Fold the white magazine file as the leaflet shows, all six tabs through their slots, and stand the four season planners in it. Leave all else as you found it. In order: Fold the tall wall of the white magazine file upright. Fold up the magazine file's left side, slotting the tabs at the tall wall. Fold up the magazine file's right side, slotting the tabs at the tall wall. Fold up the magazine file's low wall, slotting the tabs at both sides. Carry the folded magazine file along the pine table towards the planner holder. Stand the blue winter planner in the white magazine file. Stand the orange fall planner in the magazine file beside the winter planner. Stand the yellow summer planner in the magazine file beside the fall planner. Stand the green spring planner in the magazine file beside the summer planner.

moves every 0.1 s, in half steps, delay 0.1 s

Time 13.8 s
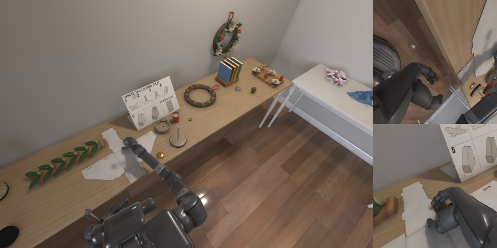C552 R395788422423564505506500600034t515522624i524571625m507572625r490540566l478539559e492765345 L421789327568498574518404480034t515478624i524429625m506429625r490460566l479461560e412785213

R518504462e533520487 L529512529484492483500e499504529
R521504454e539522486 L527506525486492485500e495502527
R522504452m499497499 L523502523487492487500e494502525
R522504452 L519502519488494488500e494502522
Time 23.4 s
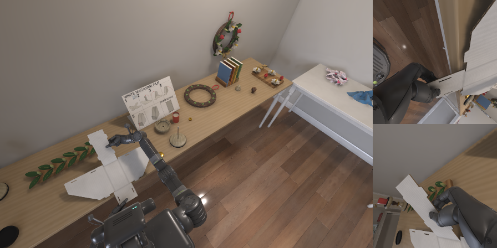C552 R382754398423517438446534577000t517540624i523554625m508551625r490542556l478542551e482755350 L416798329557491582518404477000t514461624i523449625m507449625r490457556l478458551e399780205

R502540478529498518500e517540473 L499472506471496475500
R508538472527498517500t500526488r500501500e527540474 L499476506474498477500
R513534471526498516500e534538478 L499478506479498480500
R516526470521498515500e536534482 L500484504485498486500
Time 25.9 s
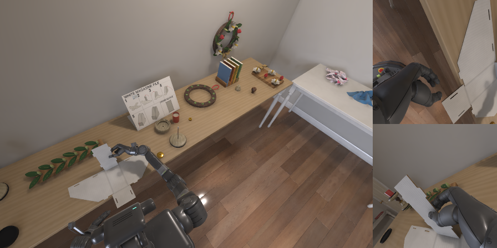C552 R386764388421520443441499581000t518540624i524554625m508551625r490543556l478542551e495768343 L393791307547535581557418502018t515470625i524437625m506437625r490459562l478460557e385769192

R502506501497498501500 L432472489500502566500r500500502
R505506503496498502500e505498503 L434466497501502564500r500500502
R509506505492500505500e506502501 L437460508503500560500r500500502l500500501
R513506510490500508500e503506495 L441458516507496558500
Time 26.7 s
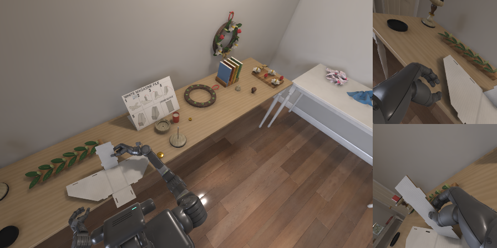C552 R390765390419504441441500581000t518540624i524554625m508550625r490543556l478542551e495769341 L365778312503553585599490503018t515470625i524437625m506437625r490459566l478461560e383769196

R516506512487500513500 L476508551504490533500
R514504511490500513500 L486512546501492529500
R512502507494500510500 L495512535500494528500
R508500502495500509500 L499510525499496525500
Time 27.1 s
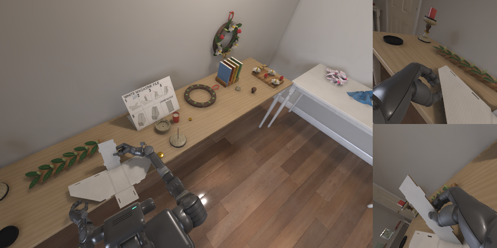C552 R392765392419494441441500581000t518540624i524554625m508549625r490543556l478542551e494770340 L360781321486551585599511509018t515470625i524437625m506437625r490459566l478461560e387776206

Rt495526487i497489495m497488492
R502500501 L501500503500498504500
L500498500
hold
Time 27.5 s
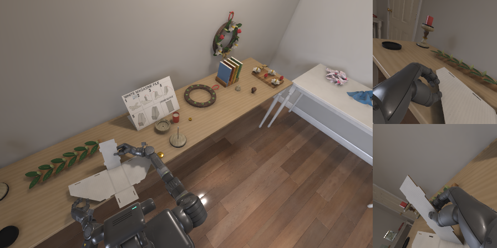C552 R393765393419491441441500581000t517540624i523555625m506550624r490543556l478542551e493770340 L360781322482550585598518510018t515470625i524437625m506437625r490459566l478461560e389777207

hold
R504504498t494525488i498488495m499488493
R505506496
R507506492500502500500
R511506490501504498500m501489494 L503500499
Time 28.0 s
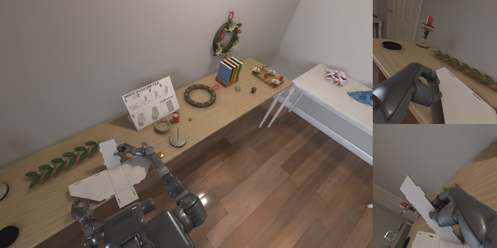C552 R393765392419491441441500581000t517540624i524555625m504549624r490543556l478542551e494771339 L360781323482550585598518510018t515470625i524437625m506437625r490459566l478461560e389777208

R517506484503504499500 L505502496500502500500
R521504480503504499500 L509504494500504500500
R525504478e542520485 L511506490500504500500
R527506479501504498500t493524488e549516492 L512508488500504500500
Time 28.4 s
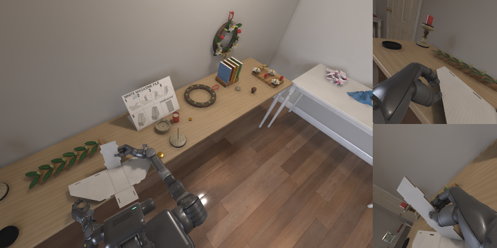C552 R395764390418492444443498582000t517541624i525555625m504550625r490543556l478542551e497773336 L361782322483550585598518509018t515470625i524437625m506437625r490459566l478461560e389777206

R525508482501504498500e543512491 L511508490500506500500
R521510489t493524489i497490496m500486492 L510506492
R516512496501502498500 L507504492500504500500
R513512501 L505504496
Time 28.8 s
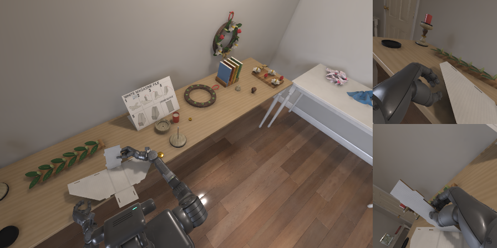C552 R400764386416493446446497584000t515540624i524553625m507552626r490543556l478542551e505776334 L363784319486550585598518506018t515470625i524437625m506437625r490459566l478461560e390775202

R510508503 L503502499
L502500501
hold
R503508502m496484491
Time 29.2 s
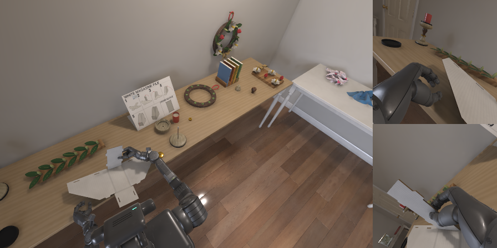C552 R401764386416493446446497584000t515540624i524553625m509552626r490543556l478542551e506776334 L364784319487550586598517505018t515470625i524437625m506437625r490459566l478461560e390775201

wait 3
R501510503
hold
L500500504
hold
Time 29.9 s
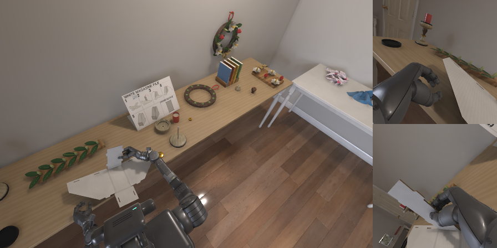C552 R401764386416492446446497584000t514540624i524553625m505553626r490543556l478542551e506776334 L364784319487550586598518505018t515470625i524437625m506437625r490459566l478461560e390775202

hold
hold
Rt497524489m500483490 L498502520e492502516
R502508501 L493504538e493508535
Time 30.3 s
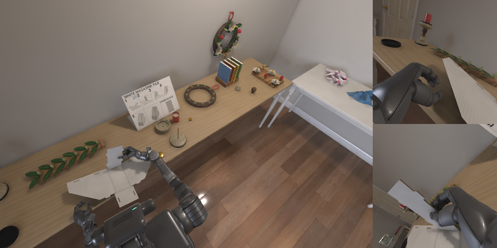C552 R401764386416492446446497584000t514540624i524553625m505553626r490543556l478542551e506776334 L364784320487550586598518505018t515470625i524437625m506437625r490459566l478461560e389775203

L492506551e496514549
L494506552
R500508500500500496500 L497490536
R498506499502500492500 L500476516
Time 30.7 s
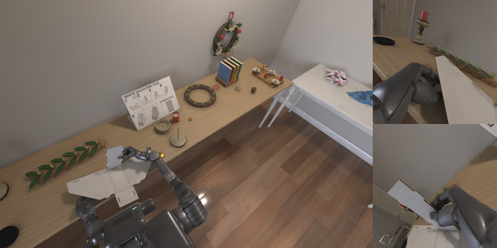C552 R401764386416493446446497584000t514540624i524553625m506552626r490543556l478542551e506776334 L362785329487550586598518505018t515470625i524437625m506437625r490459566l478461560e389778212

R491504495506500487500 L501476505499502497500
R486504492509500482500 L500484504501504494500
R480504490511500478500 L498492508502504489500
R478504489513498475500 L493496512502506485500
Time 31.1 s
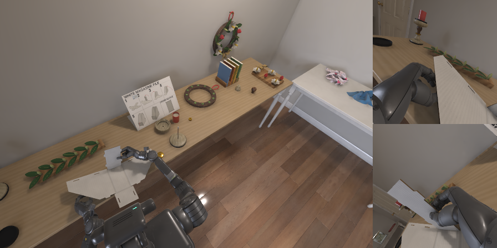C552 R398764385416504446446498584000t514540624i524553625m506552626r490543556l478542551e508774338 L362782330490550586599514503018t515470625i524437625m506437625r490459566l478461560e387777213

R478504489512498477500 L490490524500512484500
R483506490508500479500 L488482535497520486500
R486508492507500485500m499482489 L488474551495528490500e431460529
R493508496503500490500 L488466563494536491500
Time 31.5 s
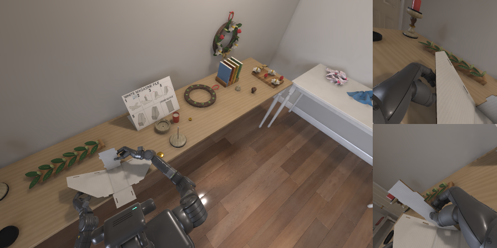C552 R395764383417518447446500584000t514540624i524553625m506552626r490543556l478542551e509771342 L361779337506551586599504490018t514470625i524437625m506437625r490459566l478461560e378773217

L498450576495538492500
R499510497 L512440584496538495500
L523446586497536498500
L521460581498534499500
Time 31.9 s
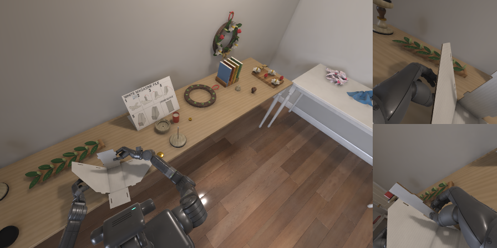C552 R394764383417519447446500584000t514540624i524552625m506552625r490543556l478542551e509771343 L363769353530553579593500464018t515470625i524437625m506437625r490459566l478461560e366763230

L517474569498528499500t501500500
L513482552500522500500
L511488537500514500500t502500500
L508492521500508500500
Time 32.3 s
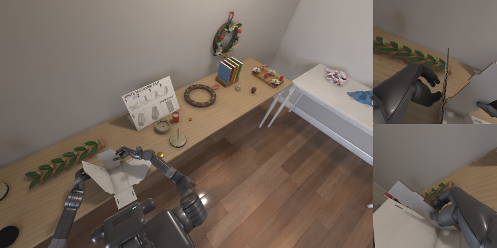C552 R394764383417519447446500584000t514540624i524552625m506552625r490543556l478542551e509771343 L366765364542553573587500450018t514469624i524437625m506437625r490459566l478461560e362758238

Rt498525488
L503498502
Lt502501500
hold
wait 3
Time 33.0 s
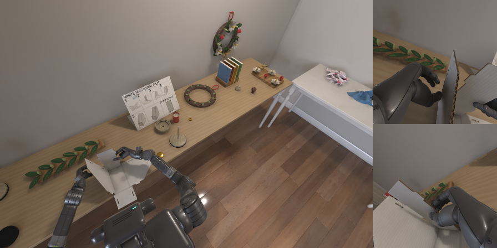C552 R394764383417519447446500584000t514540624i524552625m506552625r490543556l478542551e509771343 L367765366544553572586500448018t515470624i524437625m506437625r490459566l478461560e362756241

L504496498
hold
hold
Rt499524489m498482489
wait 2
R503508499 L503496507500504500500
